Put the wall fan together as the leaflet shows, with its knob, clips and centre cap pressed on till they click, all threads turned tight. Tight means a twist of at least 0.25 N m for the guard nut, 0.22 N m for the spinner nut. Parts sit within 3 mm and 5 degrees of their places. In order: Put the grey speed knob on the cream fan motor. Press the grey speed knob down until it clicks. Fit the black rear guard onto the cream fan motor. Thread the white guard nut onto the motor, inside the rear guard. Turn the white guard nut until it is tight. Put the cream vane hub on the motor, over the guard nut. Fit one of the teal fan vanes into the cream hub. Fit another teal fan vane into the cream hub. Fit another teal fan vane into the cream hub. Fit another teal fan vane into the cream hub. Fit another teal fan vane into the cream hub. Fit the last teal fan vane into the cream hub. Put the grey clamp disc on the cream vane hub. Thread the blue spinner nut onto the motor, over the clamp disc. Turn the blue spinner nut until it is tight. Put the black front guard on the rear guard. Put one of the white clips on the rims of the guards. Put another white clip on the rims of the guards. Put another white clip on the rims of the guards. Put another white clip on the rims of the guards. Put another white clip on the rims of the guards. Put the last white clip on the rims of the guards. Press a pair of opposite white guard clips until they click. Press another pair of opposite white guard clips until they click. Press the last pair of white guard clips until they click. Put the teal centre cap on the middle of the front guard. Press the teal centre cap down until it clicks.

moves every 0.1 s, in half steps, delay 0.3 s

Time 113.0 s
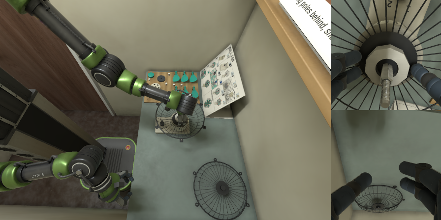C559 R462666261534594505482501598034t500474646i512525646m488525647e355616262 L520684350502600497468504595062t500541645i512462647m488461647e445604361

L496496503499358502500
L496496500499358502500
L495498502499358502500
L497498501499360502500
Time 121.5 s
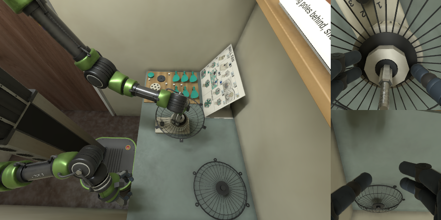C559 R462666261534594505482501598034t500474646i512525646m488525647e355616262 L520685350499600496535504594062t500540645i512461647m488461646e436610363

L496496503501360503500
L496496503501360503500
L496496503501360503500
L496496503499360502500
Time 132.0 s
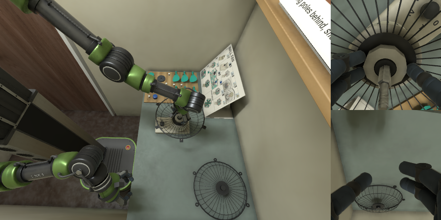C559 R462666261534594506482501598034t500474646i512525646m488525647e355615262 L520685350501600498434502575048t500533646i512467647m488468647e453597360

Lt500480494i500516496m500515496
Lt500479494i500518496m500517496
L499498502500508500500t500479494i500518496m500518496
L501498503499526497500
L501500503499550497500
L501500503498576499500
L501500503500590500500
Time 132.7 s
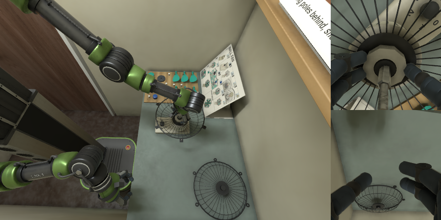C559 R462666261534594506482501598034t500474646i512525646m488525647e355615262 L520685350501600498437503578045t500531645i512469646m488469646e452598360

L501500503500590500500
L501500503501574498500
L501498503501554498500
L501498503501540498500
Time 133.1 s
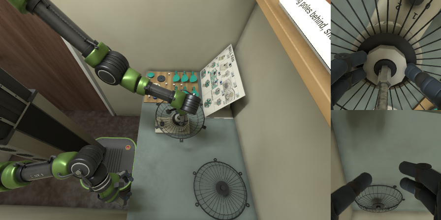C559 R462666261534594506482501598034t500474646i512525646m488525647e355616262 L520685350500600497475503597045t500531645i512469646m488469646e445604361

L501498503501530498500
L502498501500526500500
L502498501500524500500
L502498501500526500500
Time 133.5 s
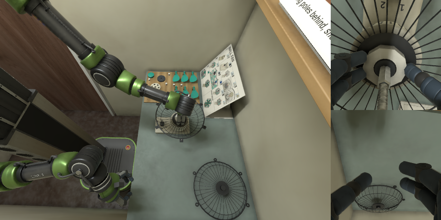C559 R462666261534594506482501598034t500474646i512525646m488525647e355616262 L520685351499600497502503600045t500531645i512469646m488469646e440607361

L502498501499526497500
L502498501499524497500
L500498500499524497500
L502498501500524500500
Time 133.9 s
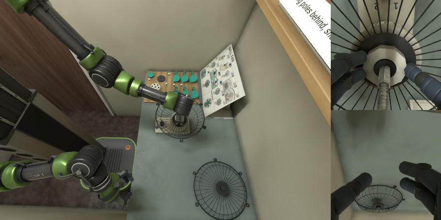C559 R462666261534594506482501598034t500474646i512525646m488525647e355616262 L520685351499600497516503599045t500531645i512469646m488469646e438608362

L502498501500524500500
L502498501500524500500
L500498500498526499500
L500498500498526499500
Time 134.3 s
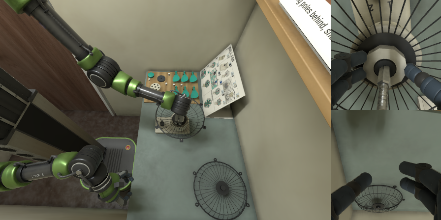C559 R462666261534594506482501598034t500474646i512525646m488525647e355616262 L520685351498600497529503596045t500531645i512469646m488469646e436610363

L500498500499526497500
L500498500501524498500
L500498500501524498500
L500498500500524500500
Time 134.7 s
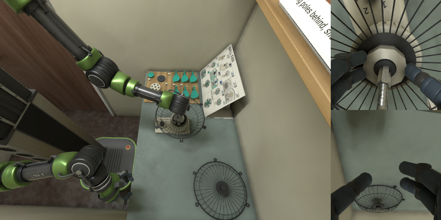C559 R462666261534594506482501598034t500474646i512525646m488525647e355616262 L520685351498600497542503590045t500531645i512469646m488469646e433611364

L500498500500524500500
L500498500498524499500
L500498500498524499500
L500498500498526499500
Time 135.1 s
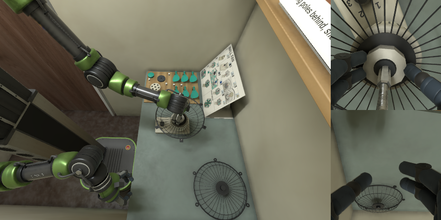C559 R462666261534594506482501598034t500474646i512525646m488525647e355616262 L520685351498600498554503584045t500531645i512469646m488469646e431612364

L500498500500526500500
L500498500500526500500
L500498500500524500500
L500498500500524500500
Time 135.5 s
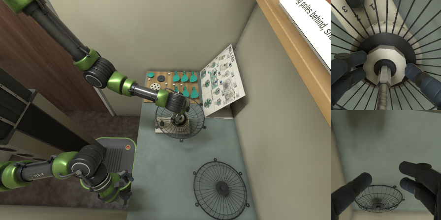C559 R462666261534594505482501598034t500474646i512525646m488525647e355616262 L520685351498600498565503576045t500531645i512469646m488469646e429614365

L500498500498524499500
L500498500498522499500
L500498500498518499500
L500498500500514500500
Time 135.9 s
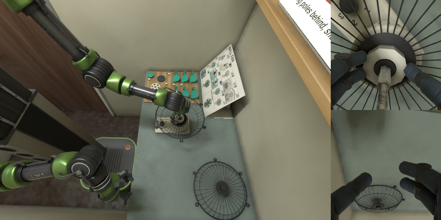C559 R462666261534594506482501598034t500474646i512525646m488525647e355616262 L520686351497600498575503566045t500531645i512469646m488469646e427614366

L500498500500510500500
L500498500501508498500
L500498500501508498500
L500498500500508500500
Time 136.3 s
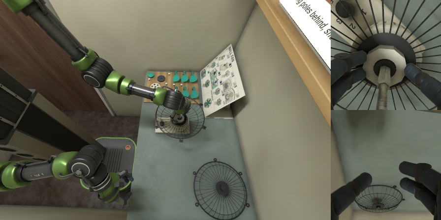C559 R462666261534594505482501598034t500474646i512525646m488525647e355616262 L520686351497600498580503559045t500531645i512469646m488469646e426615367

L500498500500510500500
L497498501500500500500
hold
hold
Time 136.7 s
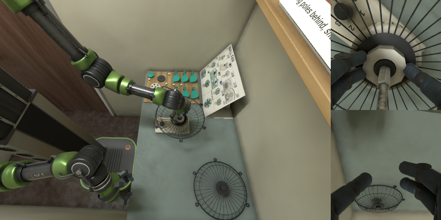C559 R462666261534594505482501598034t500474646i512525646m488525647e355616262 L520686351497600499583503556045t500531645i512469646m488468646e426615367

hold
hold
L500498500500506500500
L501498498499514497500
L501498498499520497500
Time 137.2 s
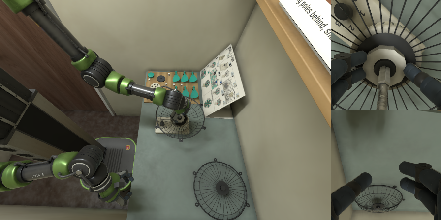C559 R462666261534594505482501598034t500474646i512525646m488525647e355616262 L520686351497600499582503557045t500531645i512469646m488469646e426615367

L501498498499522497500
hold
L501498498500510500500
L499498497500506500500
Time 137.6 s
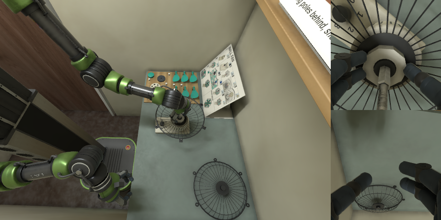C559 R462666261534594505482501598034t500474646i512525646m488525647e355616262 L520686351498600499586503550045t500531645i512469646m488469646e424616368

hold
hold
hold
Lt500490498i500509498m500510498
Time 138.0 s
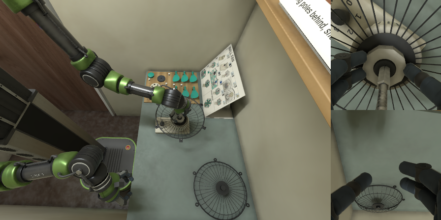C559 R462666261534594505482501598034t500474646i512525646m488525647e355616262 L520686351498600499588503547045t500531645i512469646m488469646e424616368

Lt500499500i500500501m500501500
Lt500501500i500499500m500499500
Lt500502500i500497500m500497500
L498498499t500503500i500497500m500496500
Lt500508500i500492500m500492500
Lt500517500i500483499m500485500
Lt500514500i500486499
Li500492500m500492500
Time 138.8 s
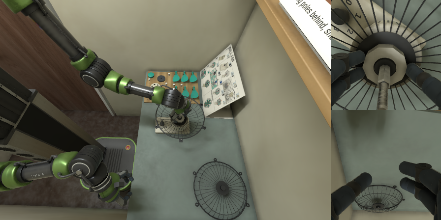C559 R462666261534594505482501598034t500474646i512525646m488525647e355616262 L520685350498600499589503546053t500535645i512465647m488465647e424616368

Lt500503500i500498500
hold
hold
hold
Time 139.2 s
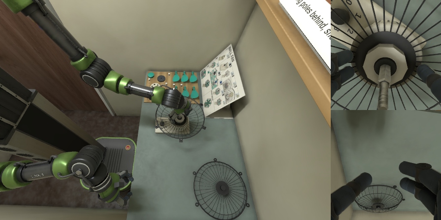C559 R462666261534594505482501598034t500474646i512525646m488525647e355616262 L520685350498600499589503546082t500550645i512451647m488451647e424616368

hold
L497484505500498500500
L493460510500496500500
L481444533500484500500
L462440564500466500500
L445448593500450500500
L436454611500440500500
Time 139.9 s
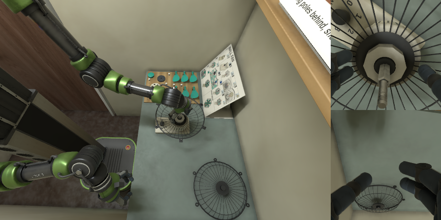C559 R462666261534594506482501598034t500474646i512525646m488525647e355616262 L520682351498600499588503547082t500550645i512451647m488451647e422616369

L431464617500434500500
L429472621502430501500
L429484621502424501500
L427496620502418501500
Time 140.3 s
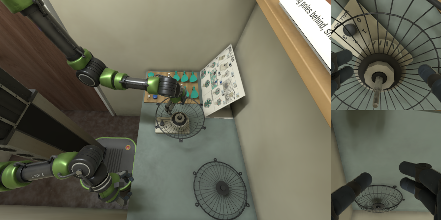C559 R462666261534594506482501598034t500474646i512525646m488525647e355616262 L512674365499600498573502568082t500550645i512451647m488451647e414619373

L430512619502412501500
L435532617502408501500
L443550615502408501500
L450566614502410501500
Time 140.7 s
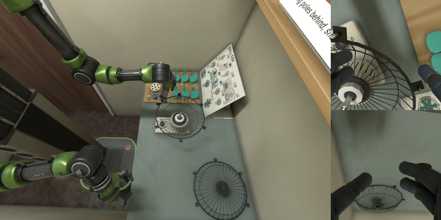C559 R462666261534594506482501598034t500474646i512525646m488525647e355616262 L501671384500600497538503592082t500550645i512451647m488451647e408621377

L457574610502412501500
L457580606502412501500
L454582598502410501500
L453580591502410501500
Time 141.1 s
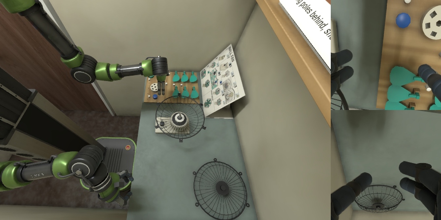C559 R462666261534594506482501598034t500474646i512525646m488525647e355616262 L492680403501600497489503599082t500550645i512451647m488451647e408621380

L452572579502416501500
L461558567502430501500
L471540548502450501500
L484520528502472501500
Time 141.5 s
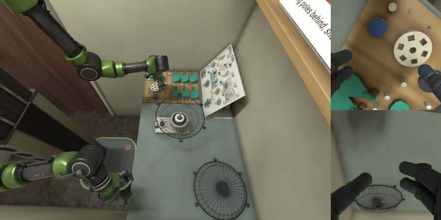C559 R462666261534594505482501598034t500474646i512525646m488525647e355616262 L485693419502600498443503582082t500550645i512451647m488451647e413619384

L492508512
hold
hold
hold
